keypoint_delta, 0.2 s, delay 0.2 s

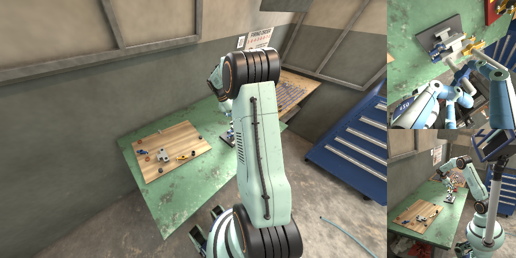R 236 517 568, 49 86 -12, 84 -51 -20, 64, tips 0 28 103, 41 20 147, -42 20 147. Base. Head -37 47. Camera 709, 0 73 69, 100 0 0

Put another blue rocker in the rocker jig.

R495558501525489496497498503t500500499i487498498m514498498 B500500500
